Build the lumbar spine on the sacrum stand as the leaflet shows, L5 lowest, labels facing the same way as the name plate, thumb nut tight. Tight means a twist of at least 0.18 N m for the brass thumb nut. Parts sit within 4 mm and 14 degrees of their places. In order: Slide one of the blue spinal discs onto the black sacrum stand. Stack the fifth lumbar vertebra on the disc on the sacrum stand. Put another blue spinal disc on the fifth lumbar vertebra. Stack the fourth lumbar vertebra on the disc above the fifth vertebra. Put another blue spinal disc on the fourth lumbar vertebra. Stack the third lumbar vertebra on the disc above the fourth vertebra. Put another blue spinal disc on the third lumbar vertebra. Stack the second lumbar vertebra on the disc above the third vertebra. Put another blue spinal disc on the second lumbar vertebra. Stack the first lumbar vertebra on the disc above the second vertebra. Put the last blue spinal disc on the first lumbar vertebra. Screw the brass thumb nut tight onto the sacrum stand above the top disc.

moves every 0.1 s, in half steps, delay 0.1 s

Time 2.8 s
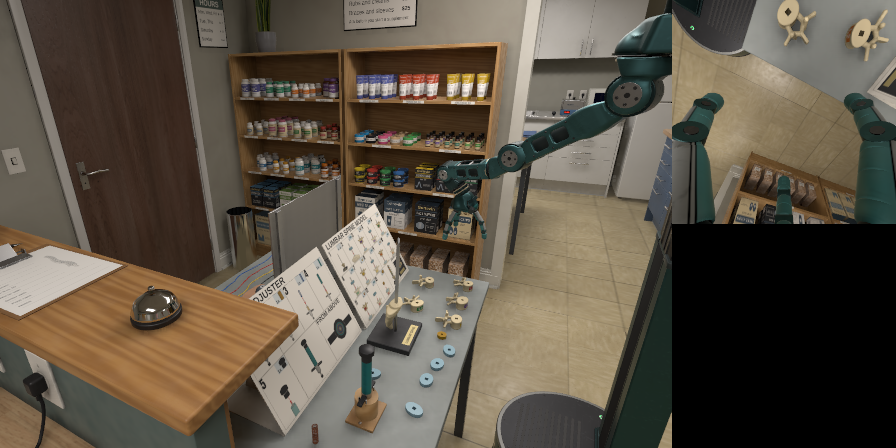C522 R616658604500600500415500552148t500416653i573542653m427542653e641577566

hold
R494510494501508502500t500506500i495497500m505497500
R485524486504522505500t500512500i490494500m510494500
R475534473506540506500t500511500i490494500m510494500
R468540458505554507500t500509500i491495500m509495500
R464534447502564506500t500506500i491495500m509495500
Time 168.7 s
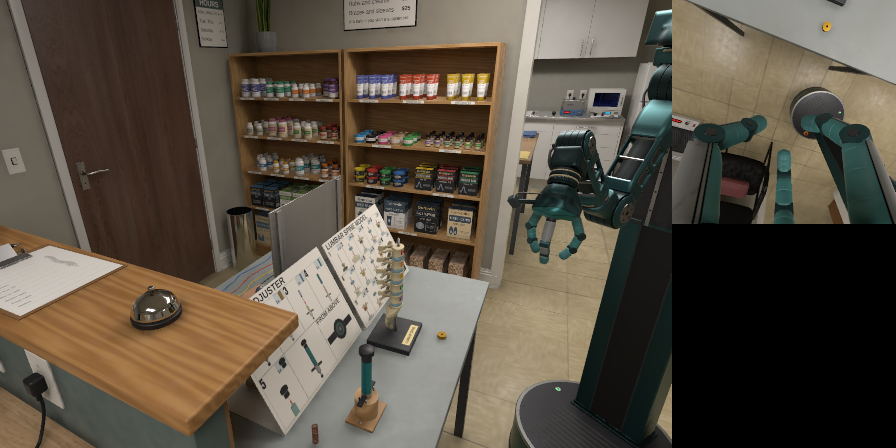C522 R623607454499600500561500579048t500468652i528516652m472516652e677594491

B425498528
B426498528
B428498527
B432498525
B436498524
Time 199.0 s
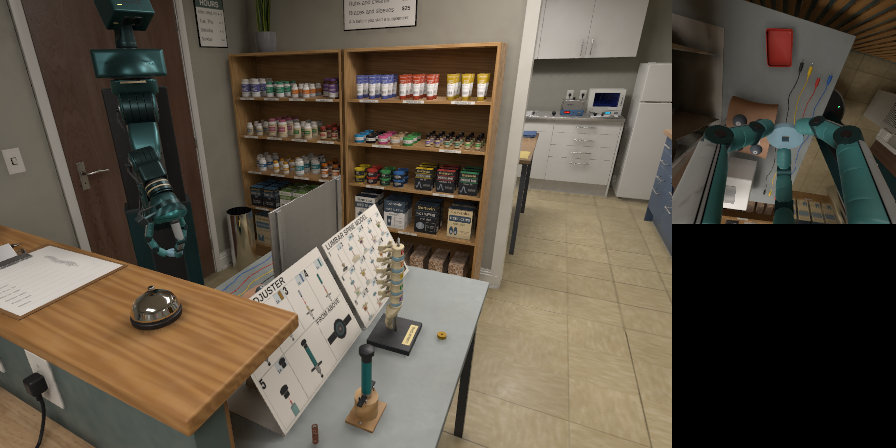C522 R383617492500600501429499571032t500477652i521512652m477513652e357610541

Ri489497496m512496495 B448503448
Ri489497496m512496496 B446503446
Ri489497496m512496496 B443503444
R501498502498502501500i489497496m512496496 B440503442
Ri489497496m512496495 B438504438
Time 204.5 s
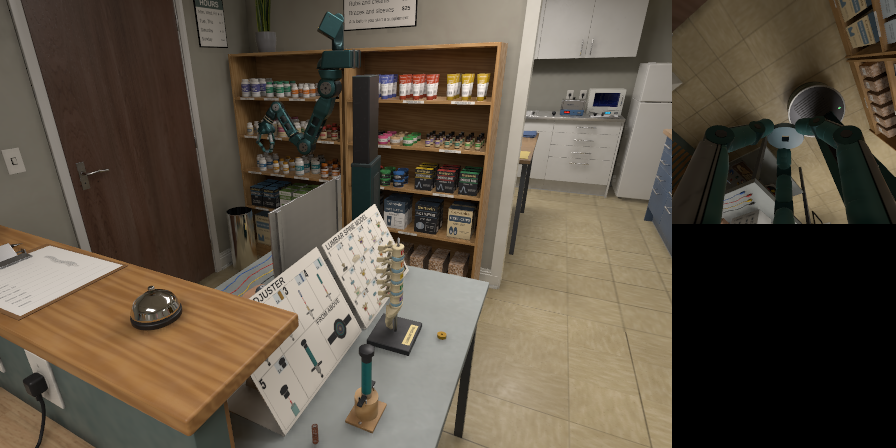C522 R400617824500600500600500503032t500477652i521512652m477513652e456611810

R498500501i489498496m513496495 B495500497
Ri489498496m513496495 B491500496
Ri489498496m513496495 B487500495
Ri489498496m513496495 B484500495
Ri489498496m513496495 B480500495
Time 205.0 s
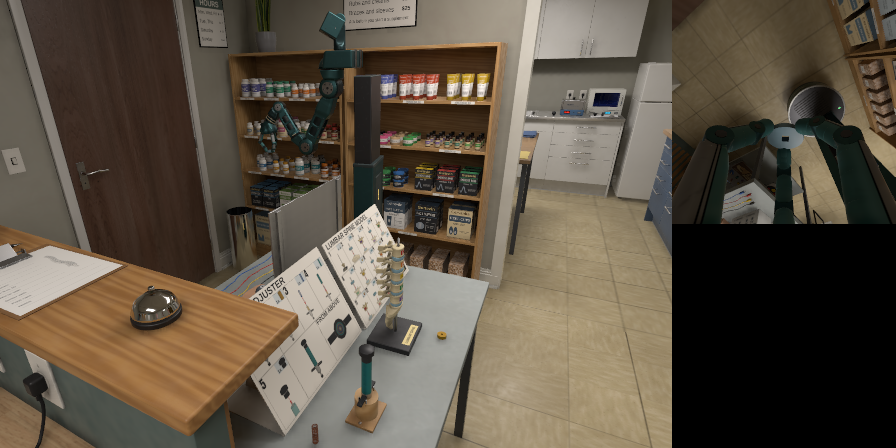C522 R404617825500600500600500501032t500477652i521512652m477513652e459611810

Ri489498496m513496495 B476500494
Ri489498496m513496495 B473500493
Ri489498496m513496495 B470500492
Ri489498496m513496495 B467500490
Ri489498496m513496495 B463500488
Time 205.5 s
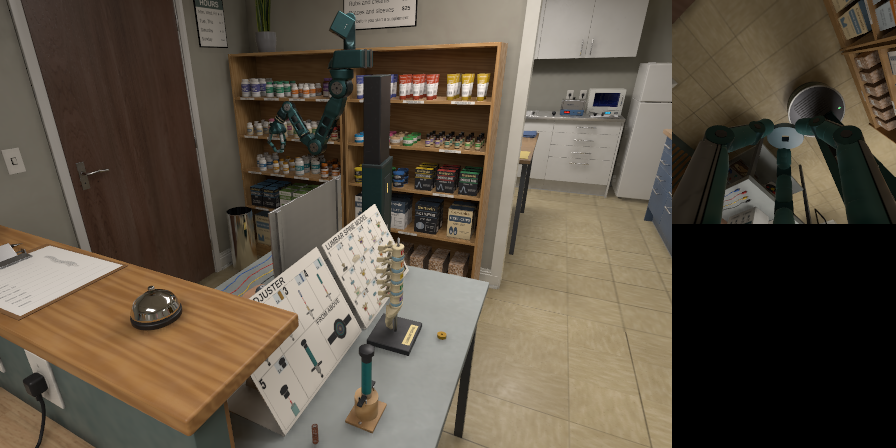C522 R419617823500600500600500498032t500477652i521512652m477513652e475611806

Ri489498496m513496495 B459500487
Ri489498496m513496495 B456500486
Ri489498496m513496495 B454500484
Ri489498496m513496495 B451501483
Ri489498496m513496495 B447501482
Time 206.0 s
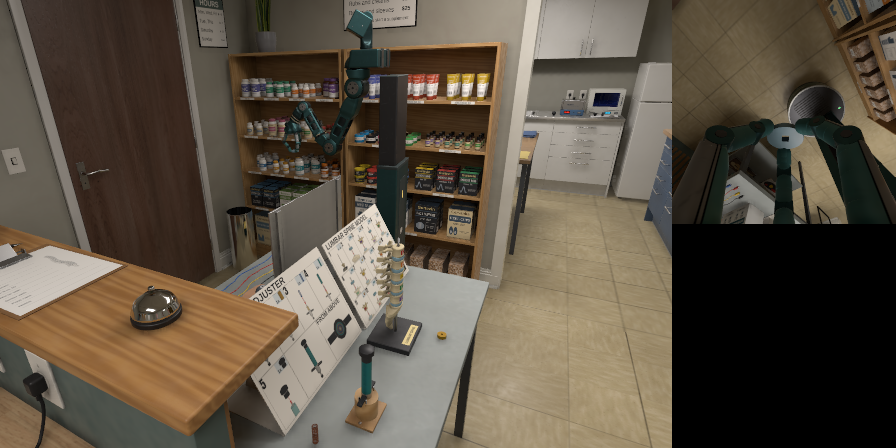C522 R440617820500600500600500493032t500477652i521512652m477513652e492611801

Ri489498496m513496495 B445501482
Ri489498496m513496495 B443501482
Ri489498496m513496495 B440501480
Ri489498496m513496495 B437501480
Ri489498496m513496495 B435501479
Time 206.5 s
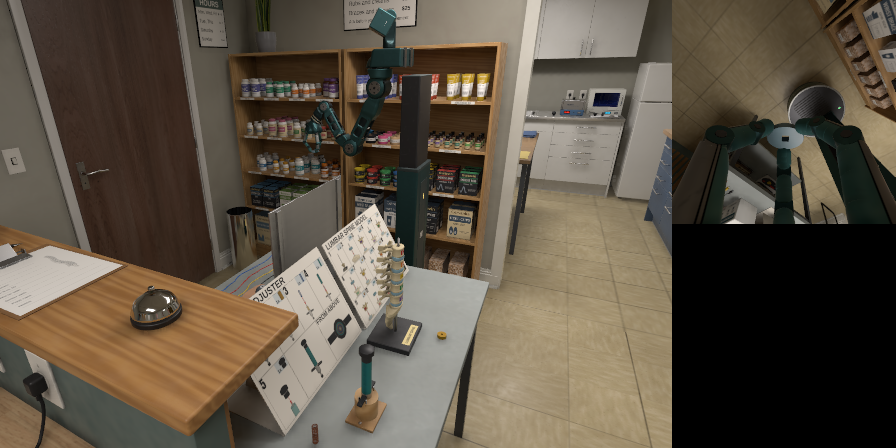C522 R473617813500600500599500486032t500477652i521512652m477513652e526611789

Ri489498496m513496495 B433501478
Ri489498496m513496495 B431502477
Ri489498496m513496495 B429502476
Ri489498496m513496495 B427502477
Ri489498496m513496495 B426501478
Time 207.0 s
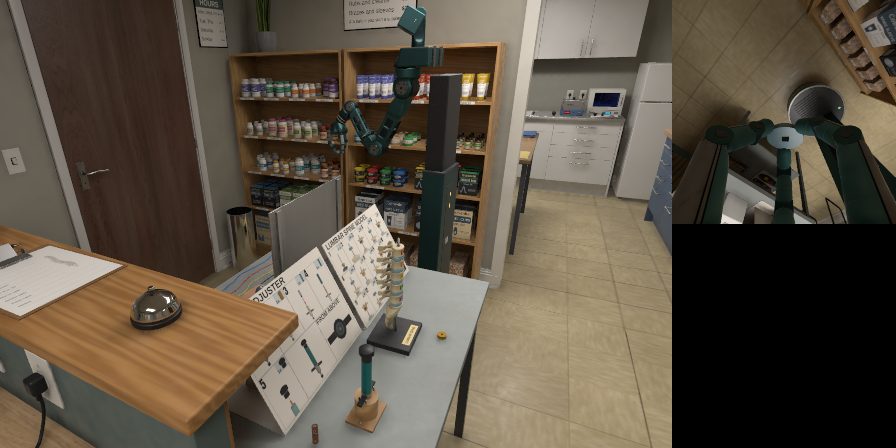C522 R505617804500600500598500478032t500477652i521512652m477513652e553611778

Ri489498496m513496495 B425502476
Ri489498496m513496495 B424502474
Ri489498496m513496495 B422502474
Ri489498496m513496495 B422502476
R500500500i489498496m513496495 B420502475
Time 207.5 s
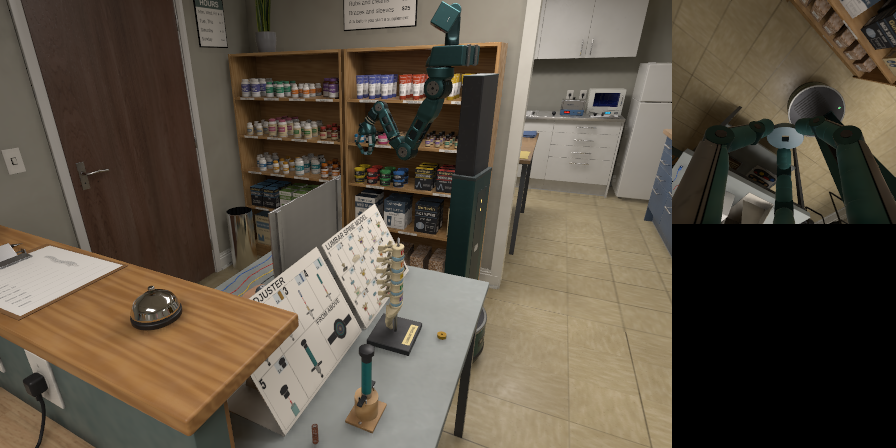C522 R547617788500600500595500469032t500477652i521512652m477513652e595611755

Ri489498496m513496495 B421502475
Ri489498496m513496495 B420502475
Ri489498496m513496495 B420502474
Ri489498496m513496495 B420502474
Ri489498496m513496495 B420502474
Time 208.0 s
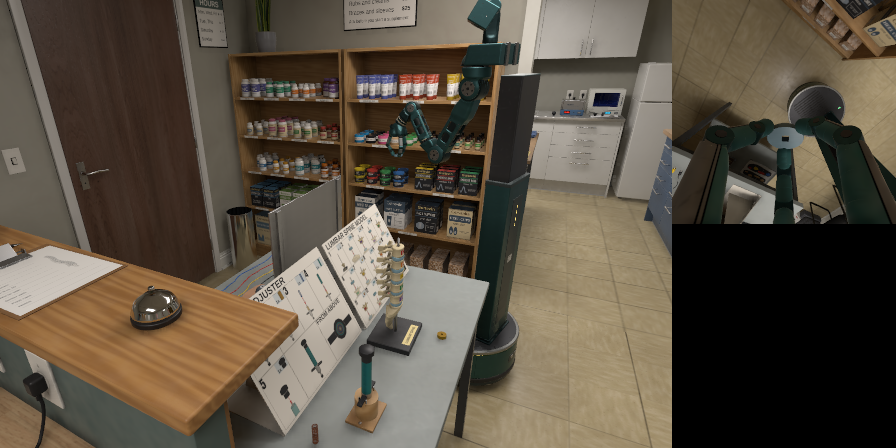C522 R586617769500600500592500460032t500477652i521512652m477513652e630611732

Ri489498496m513496495 B420502474
Ri489498496m513496495 B420502475
Ri489498496m513496495 B421502475
Ri489498496m513496495 B422502475
Ri489498496m513496495 B423502475
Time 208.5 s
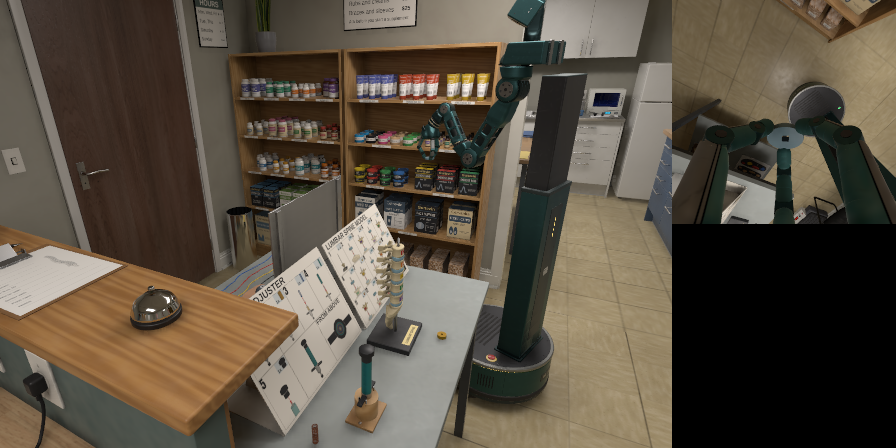C522 R618617749500600500588500452032t500477652i521512652m477513652e657611711

Ri489498496m513496495 B424502475
Ri489498497m513496495 B425502476
Ri489498497m513496495 B427502477
Ri489498496m513496495 B428502478
Ri489498496m513496495 B430502478
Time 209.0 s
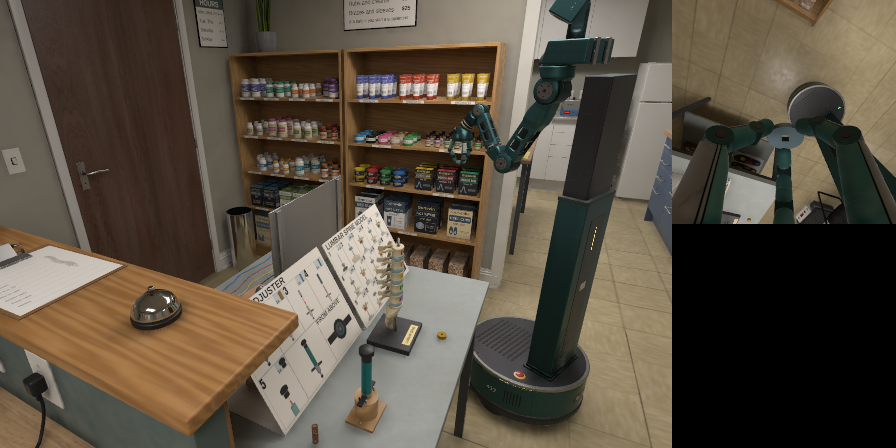C522 R654617723500600500583500444033t500477652i521512652m477513652e691611678

Ri489498496m513496495 B432502479
Ri489498496m513496495 B434501479
Ri489498496m513496495 B436501480
Ri489498496m513496495 B438501480
Ri489498496m513496495 B441501481
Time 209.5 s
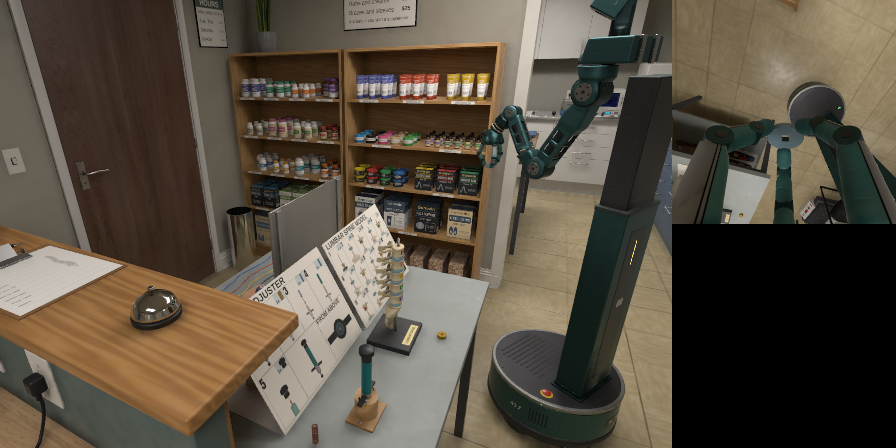C522 R677617702500600500579500438033t500477652i521512652m477513652e709611657

R498500501i489498496m513496495 B443501482
Ri489498496m513496495 B446501483
Ri489498496m513496495 B449501484
Ri489498496m513496495 B452501485
Ri489498496m513496495 B455501486
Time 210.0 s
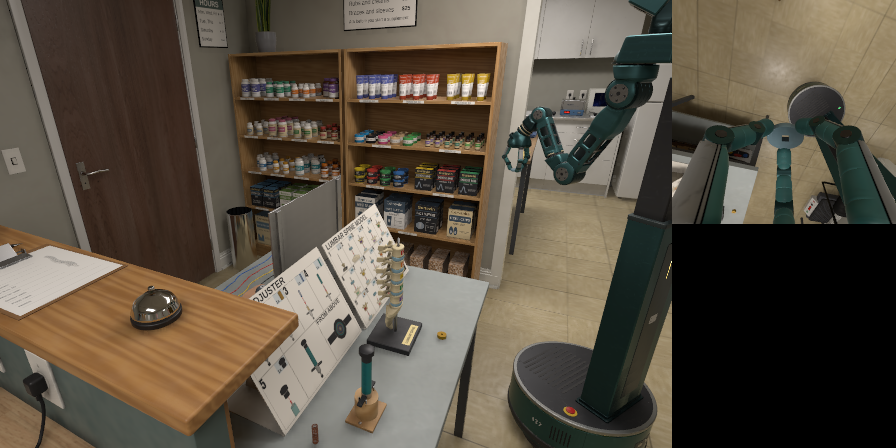C522 R699617679500600500574500433033t500477652i521512652m477513652e730611629

Ri489498496m513496495 B457501487
Ri489498496m513496495 B461501488
R500500500i489498496m513496495 B464501489
Ri489498496m513496495 B468500491
Ri489498496m513496495 B471500493
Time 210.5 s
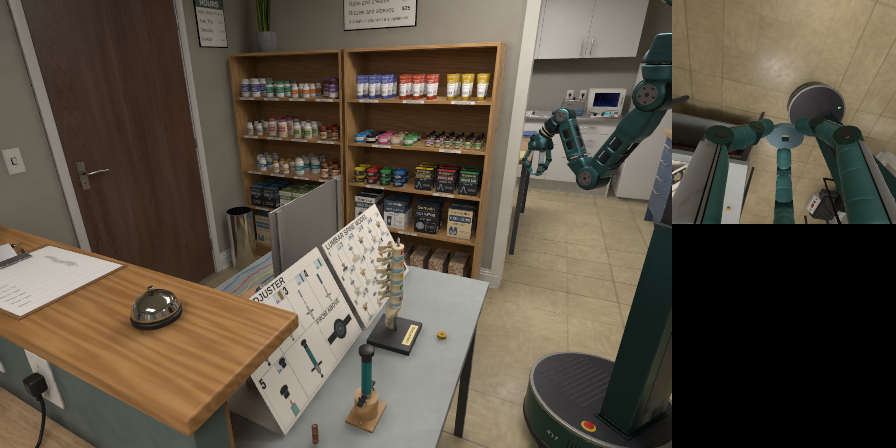C522 R712617664500600500571500430033t500477652i521512652m477513652e739611615

Ri489498496m513496495 B475500493
Ri489498496m513496495 B478500493
Ri489498496m513497495 B482500494
Ri489498496m513497495 B485500495
Ri489498496m513497495 B489500495
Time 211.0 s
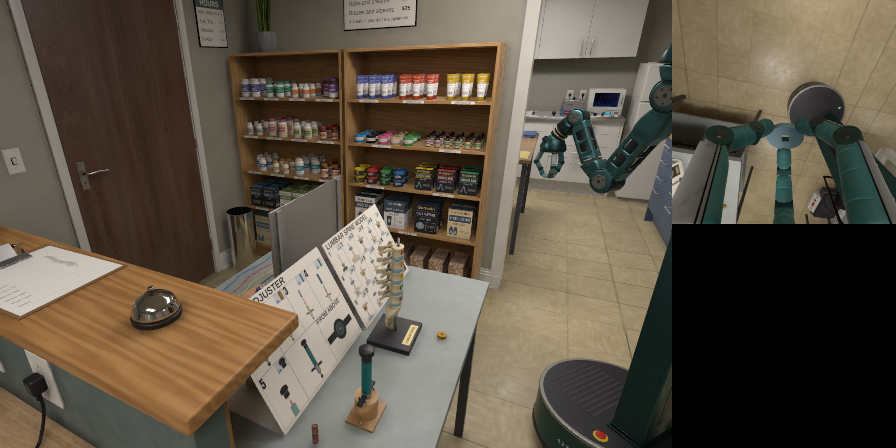C522 R719617654500600500569500428033t500477652i521512652m477513652e746611603

Ri489498496m513497495 B492500496
Ri489498496m513497495
Ri489498496m513497495
Ri489498496m513497495
Ri489498496m513497495
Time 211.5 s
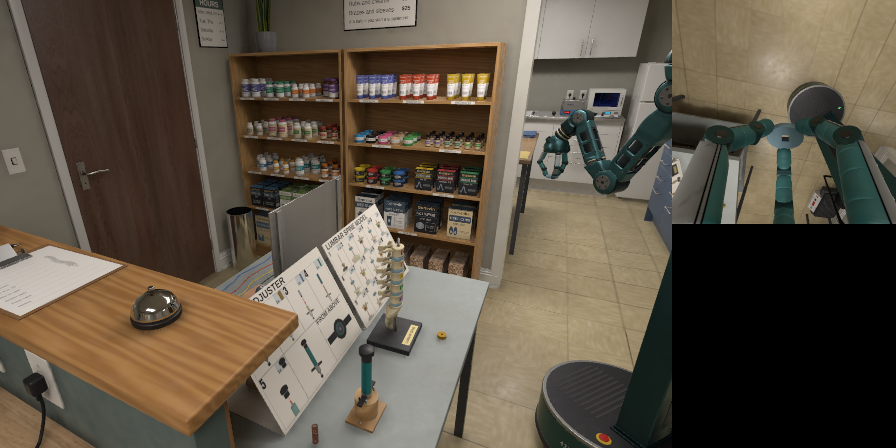C522 R721617653500600500569500428033t500477652i521512652m477513652e748611601

Ri489498496m513497495
Ri489498496m513497495
Ri489498496m513497495
Ri489498496m513497495
Ri489498496m513497495
Ri488498496m513497495
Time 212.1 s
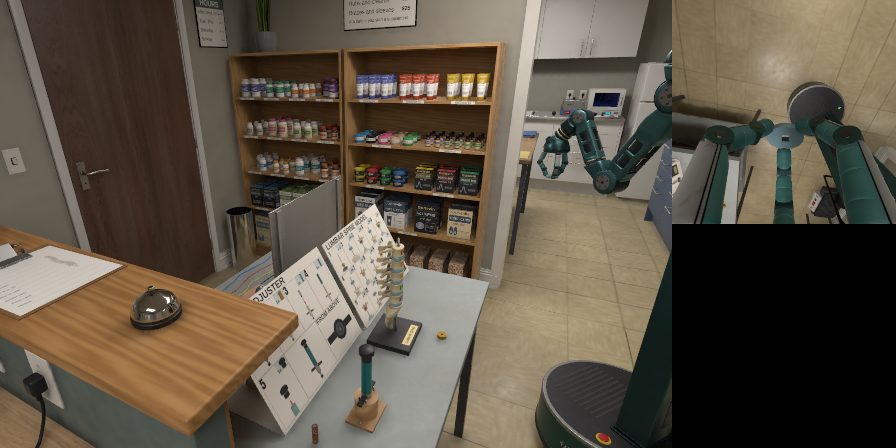C522 R721617653500600500569500428033t500477652i521512652m477513651e748611601

Ri488498496m513497495
Ri488498496m513497495
Ri488498496m513497496 B499500505
Ri488498496m513497496 B499500512
Ri488498496m513497495 B498500521
Ri489498496m514496495 B497500529
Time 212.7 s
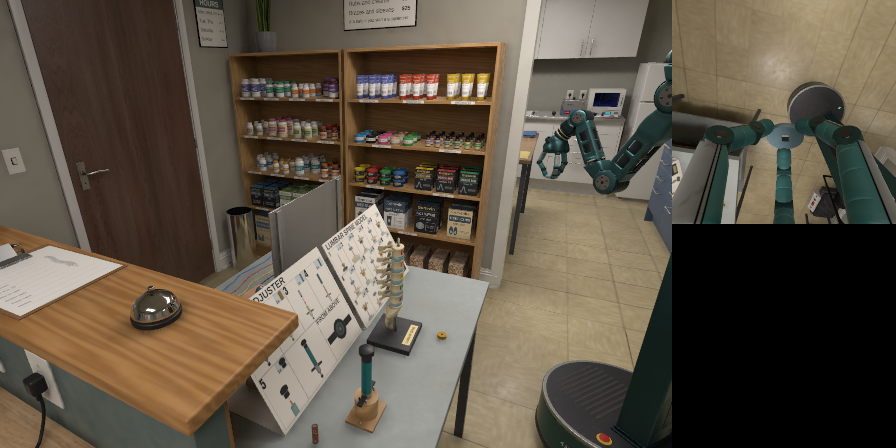C522 R720617652500600500570500428033t500477652i521512652m477513652e747611601

R497500499i488498496m514496495 B495500538
Ri488498496m513497495 B494500546
Ri488498496m513497495 B493500553
Ri488498496m513497495 B493500559
Ri488498496m513497495 B492500564
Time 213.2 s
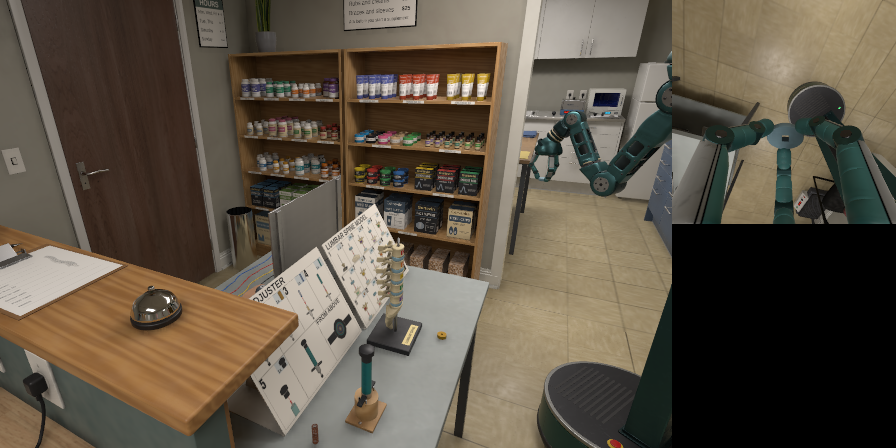C522 R706617642500600500579500439033t500477652i521512652m477513652e741611595

Ri488498496m513497495 B492499570
R499500498i488498496m513497495 B491499575
Ri488498496m513497496 B490499580
Ri488498496m513497496 B490499582
Ri488498496m513497496 B490499585
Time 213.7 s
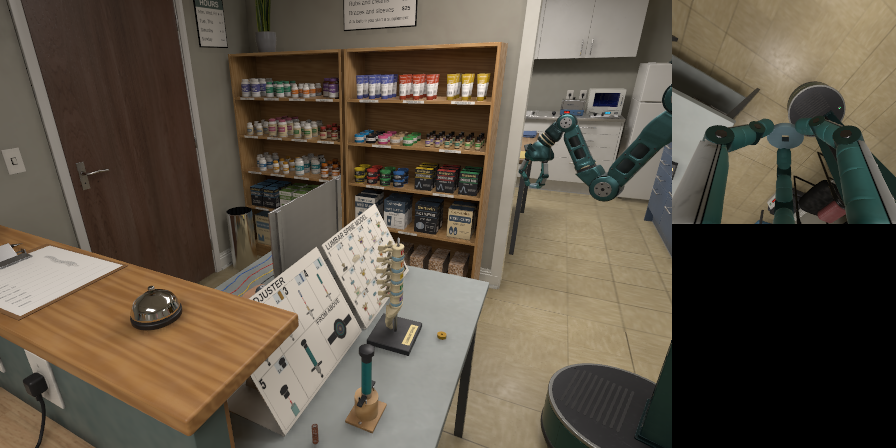C522 R685617616500600500593500464033t500477652i521512652m477513652e731611579

Ri488498496m514497495 B489499587
Ri488498496m514497495 B489499588
Ri488498496m514497495 B489499588
Ri488498496m514497495 B490499588
Ri488498496m514497495 B489499587
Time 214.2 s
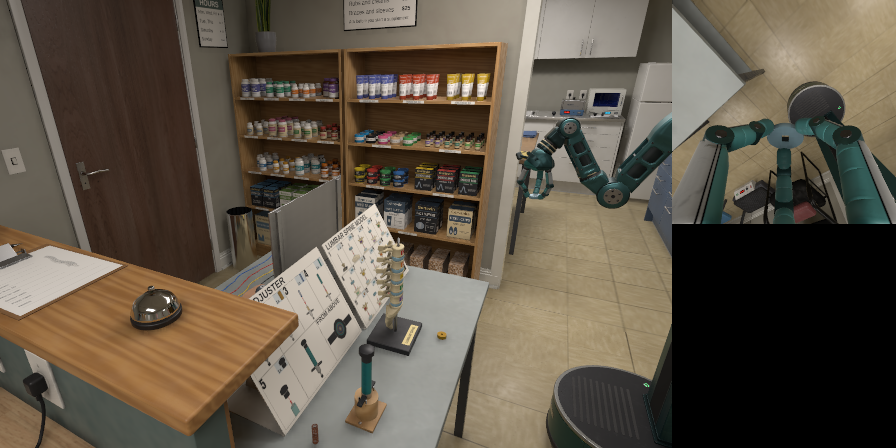C522 R671617582500600500600500494033t500477652i521512652m477513652e726611561

Ri488498496m514497495 B490499583
Ri488498496m514497495 B490499580
Ri488498496m514497495 B491499576
Ri488498496m514497495 B491499571
Ri488498496m514497495 B492499566
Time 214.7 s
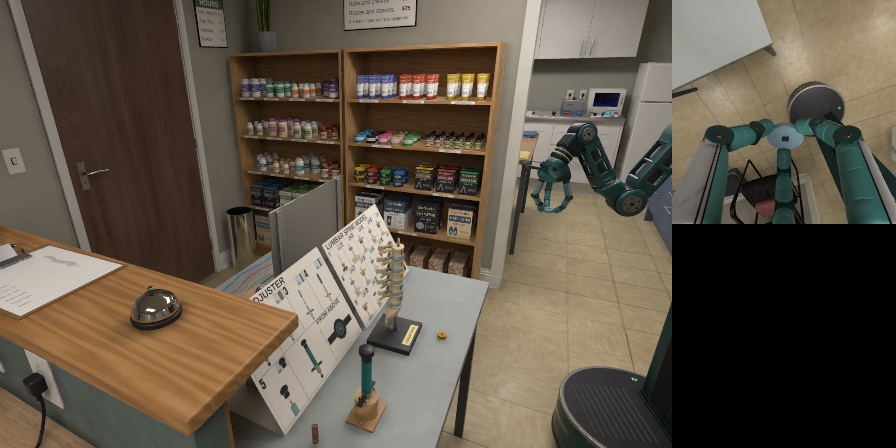C522 R668617552500600500598500520033t500477652i521512652m477513652e726611547

Ri488498496m514497495 B493499559
Ri488498496m514497495 B494499553
R499500503i488498496m514497495 B494500545
Ri488498496m514497495 B495500538
Ri488498496m514497495 B496500530
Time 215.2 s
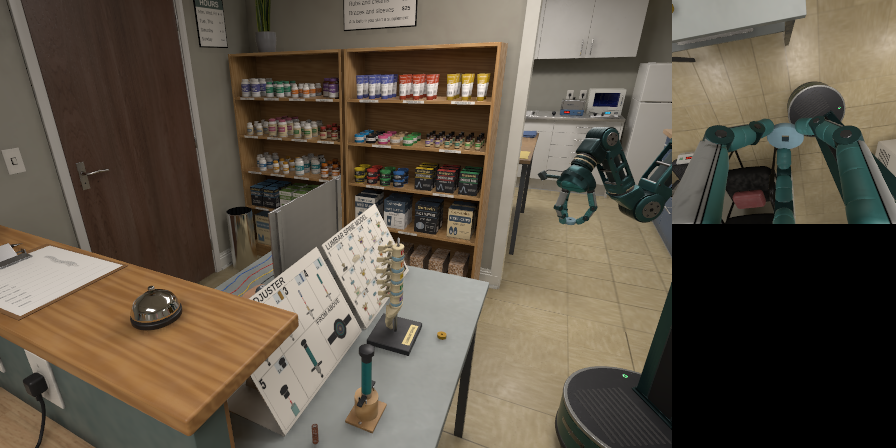C522 R671617527500600500591500540033t500477652i521512652m477513652e729611535

Ri488498496m514497495 B498500523
Ri488498496m514497495 B499500514
R499500503i488498496m514497495 B500500506
Ri488498496m514497495 B505500503
Ri488498496m514497495 B514500505
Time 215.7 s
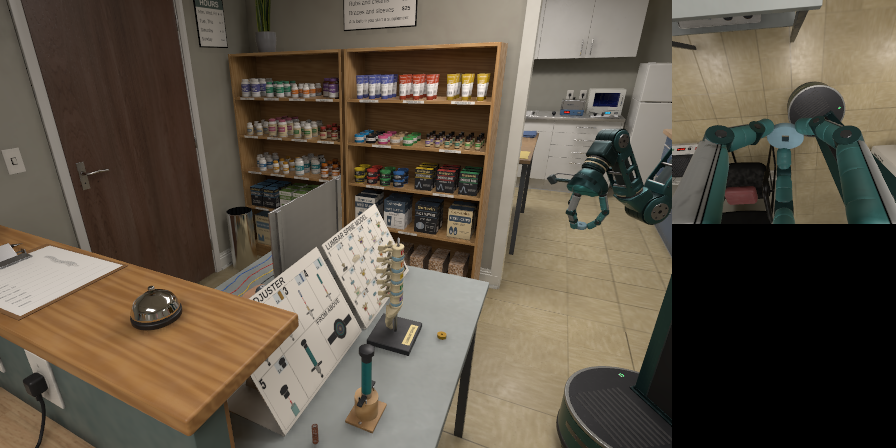C522 R673617520500600500588500547033t500477652i521512652m477513652e729611531

Ri488498496m514497495 B524500510
Ri488498496m514497495 B535500515
R490504497i488498496m514497495 B544501519
Ri488498496m514497495 B553501522
Ri488498496m514497495 B559501524
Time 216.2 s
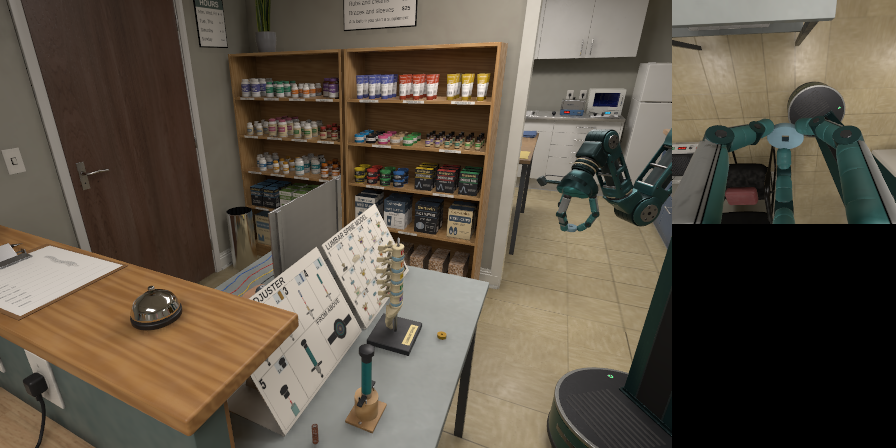C522 R661616513500600500586500550033t500477652i521512652m477513652e717611527

R499500498i488498496m514497495 B565501526
Ri488498496m514497495 B568502529
Ri488498496m514497495 B571502530
Ri488498496m514497495 B572502529
Ri488498496m514497495 B571502528
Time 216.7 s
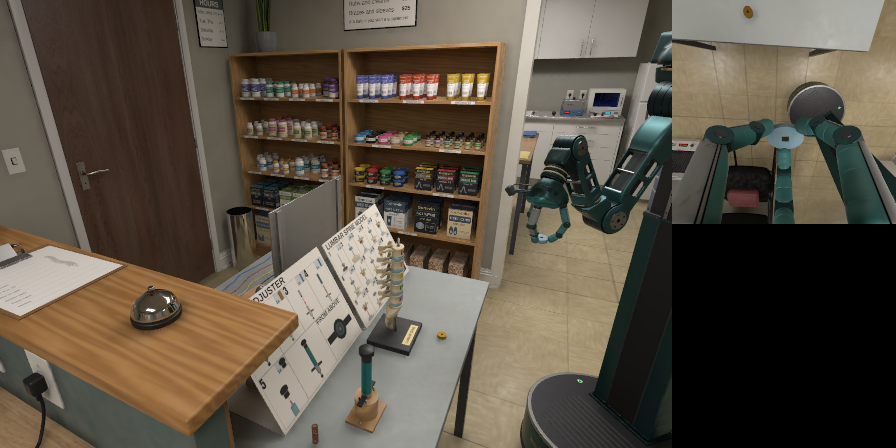C522 R627617493500600500581500559033t500477652i521512652m477513652e678611511

Ri488498496m514497495 B568502527
Ri488498496m514497495 B564501525
Ri488498496m514497495 B558501523
Ri488498496m514497495 B551501522
Ri488498496m514497495 B543501518
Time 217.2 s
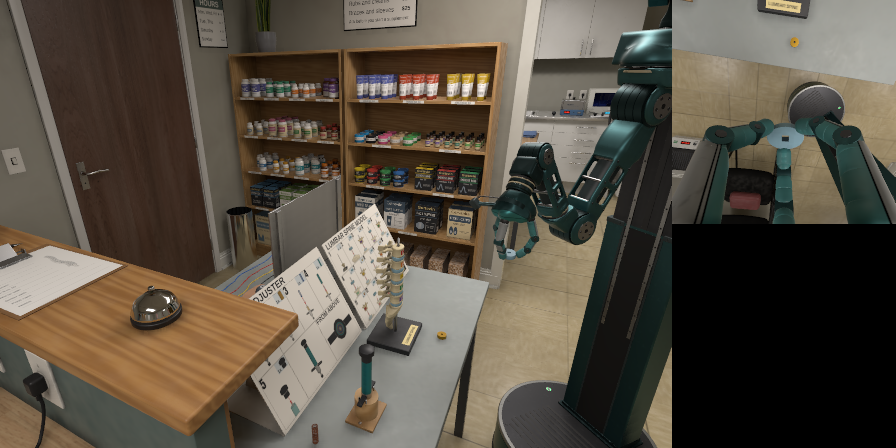C522 R601617474500600500575500566033t500477652i521512652m477513652e654611499

Ri488498496m514497495 B534501513
Ri488498496m514497495 B525500509
Ri488498496m514497495 B514500505
Ri488498496m514497495
Ri488498496m514497495
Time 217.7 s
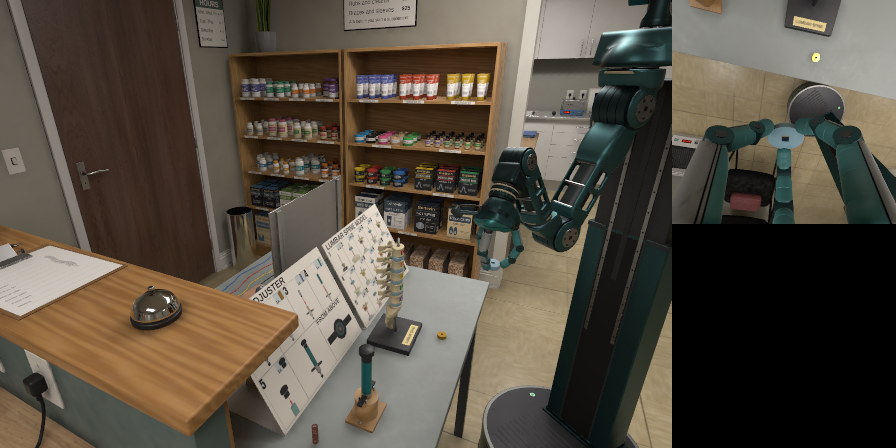C522 R588617463500600500572500569033t500477652i521512652m477513652e640610490

Ri488498496m514497495
Ri488498496m514497495
Ri488498496m514497495
R496502499i488498496m514497495
Ri488498496m514497495
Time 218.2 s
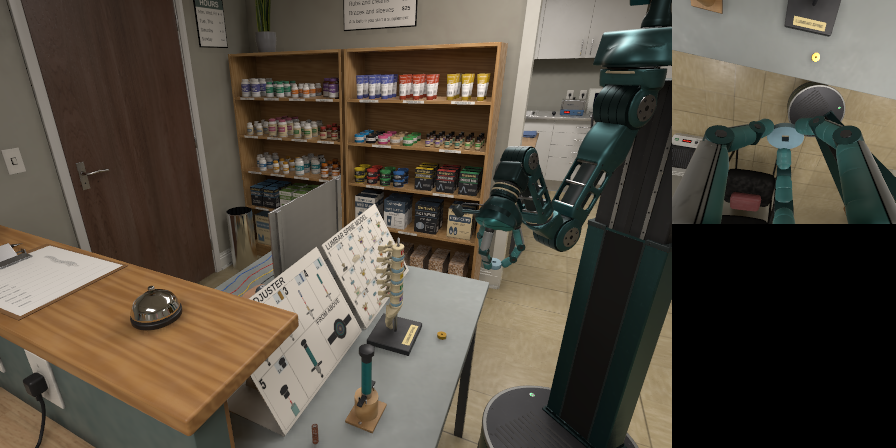C522 R588617463500600500572500569033t500477652i521512652m477513652e640611490

Ri488498496m514497495
Ri488498496m514497495
Ri488498496m514497495
R498500501i488498496m514497495
R483496512500502500500i488498496m514497495
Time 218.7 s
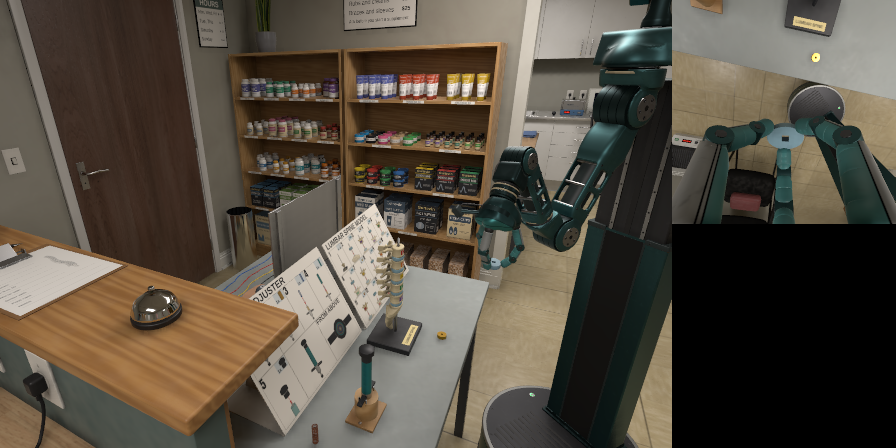C522 R589617463500600500572500569033t500477652i521512652m477513652e640611490

R467490527500504500500i488498496m514497495
R446482545500506500500i488498496m514497495
R427478558500508500500i488498496m514497495
R417476566500510500500i488498496m514497495
R415478566500510500500i488498496m514497495
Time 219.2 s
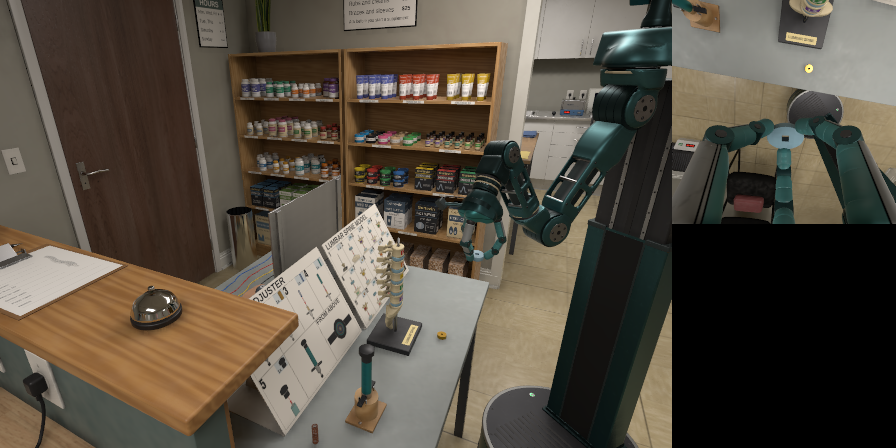C522 R576613473500600500575500566033t500477652i521512652m477513652e629605495

R415480566500510500500i488498496m514497495
R415482564501508502500i488498496m514497495
R414488563501508502500i488498495m514497495
R413492561501508502500i488498495m514497495
R423496551i488498496m514497495
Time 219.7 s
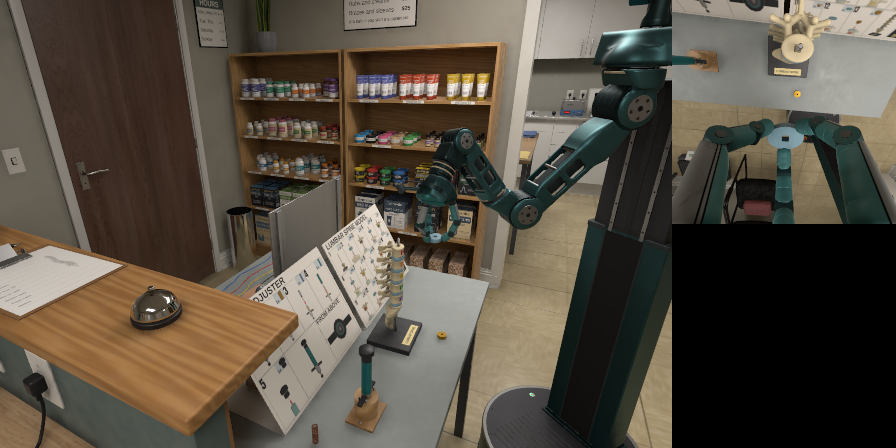C522 R556609489501600500580499560033t500477652i521512652m477513652e617597501

R436500540501504502500i488499496m513497495
R456504524i488499496m513497495
R471504515501502502500i488498496m513497495
R487502507i488498496m513497495
Ri488498496m513498495
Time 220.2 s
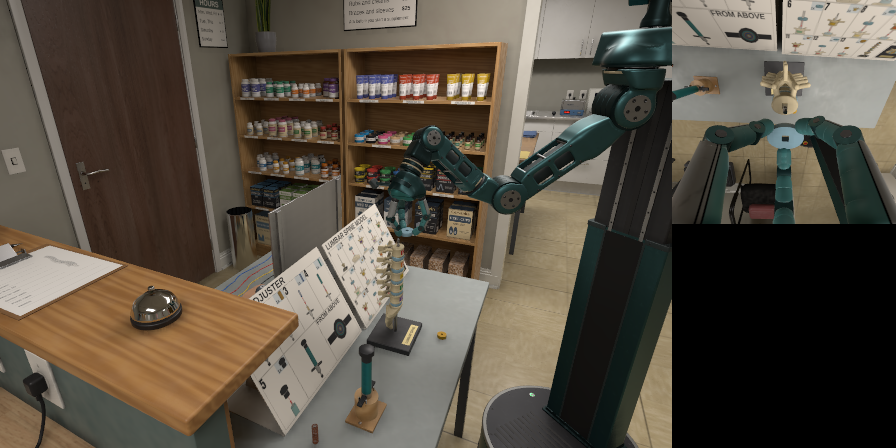C522 R541609498501600500582499557032t500477652i521512652m477513652e609589506

Ri488498496m513498495
Ri488498496m513497495
R499500498i488498496m513497496
R491502503i488498496m513497496
R480506509i488498496m513497496
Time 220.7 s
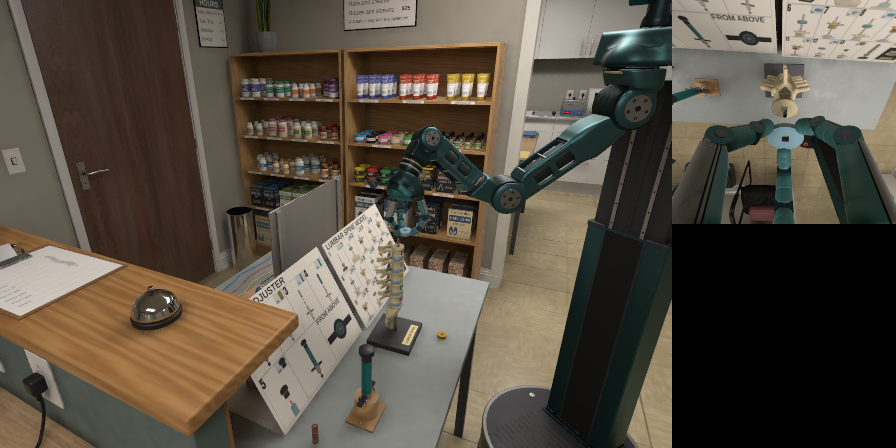C522 R540609499500600500582500557033t500477652i521512652m477513652e609589506

R478512510498502501500i488498496m514497495
R486514507i488498496m514497495
R493514505i488498496m514497495
R499512503i488498496m514497495
R500510500i488498496m514497495
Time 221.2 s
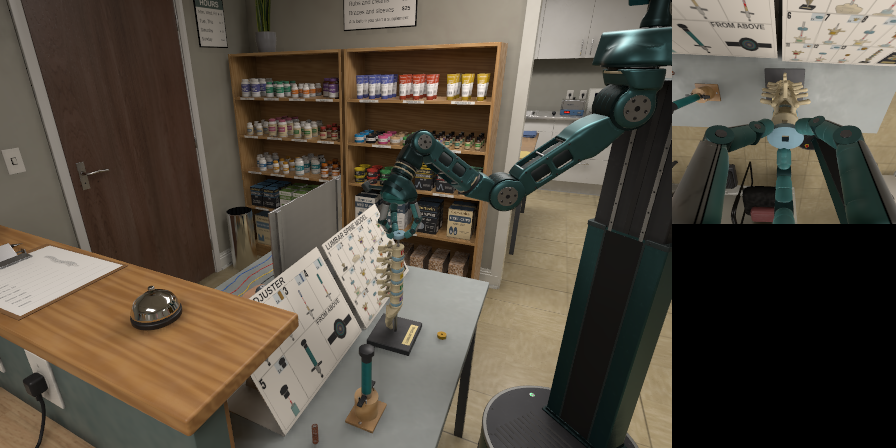C522 R537613501500600500583500556033t500477652i521512652m477513652e608588507

R499508498i488498496m514497495
R499510498i488498496m514497495
R500512500i488498496m514497495
Ri488498496m514497495
Ri488498496m514497495
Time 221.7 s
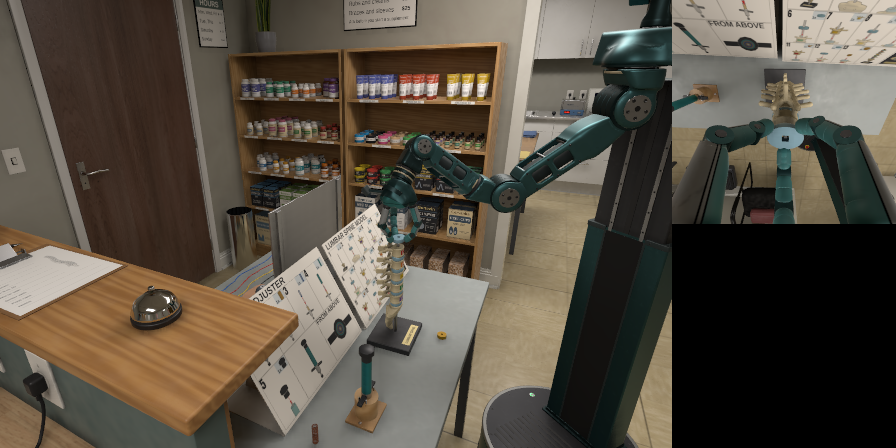C522 R537615501500600500583500556033t500477652i521512652m477513652e609589507

Ri488498496m514497495
Ri488498496m514497495
R500500500i488498496m514497495
R500508500i488498496m514497495
R500516500i488498496m514497495
R502520499i488498496m514497495
R502516499i488498496m514497495
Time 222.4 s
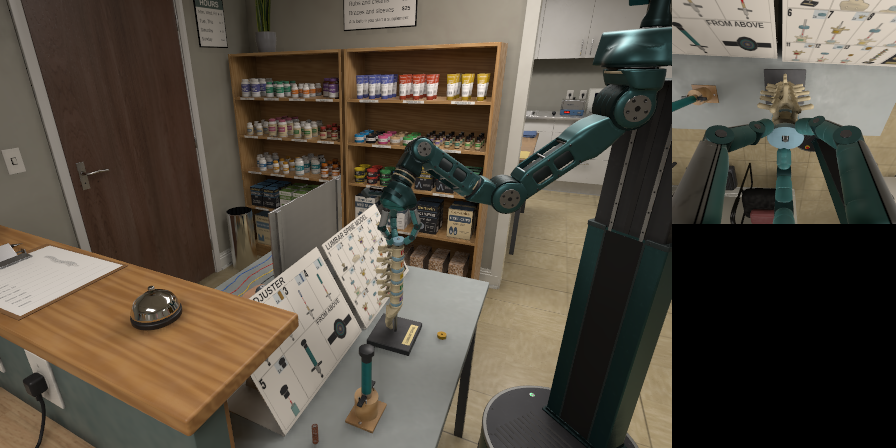C522 R537618501500600500583500556033t500477652i521512652m477513652e610590507

R500512500i488498496m514497495
R500508500i488498496m514497495
Ri488498496m514497495
Ri488498496m513497495
Ri488498496m513497495
Ri488498496m513497495
Rt500504499i491498497m510498497
Rt500501499i496499499m504499499
Rt500499500i501500500m499500500
Rt500499500
Rt500498500i502501500m499501500
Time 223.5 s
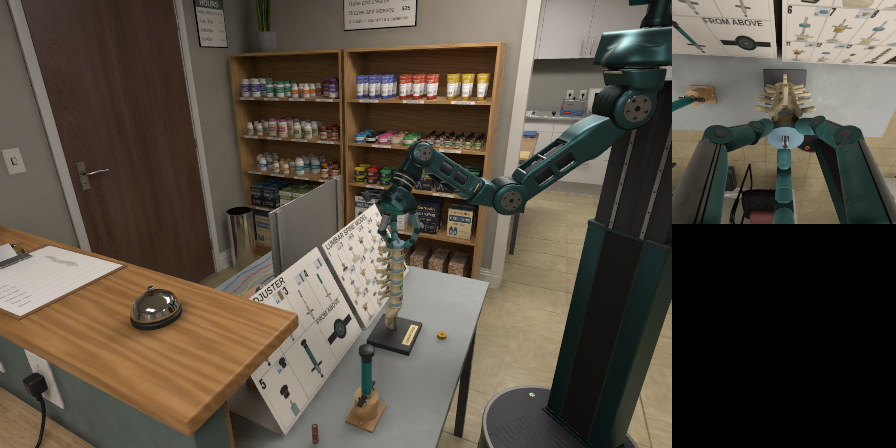C522 R537620501500600500583500556036t500475652i523513652m475514652e611591507

Rt500498500i502501500m498501500
Rt500496500i503502500m496502500
Rm497501500
Rt500496500i502501500m499501500
Rt500497500i502501500m501500500
R500498500
R500484500
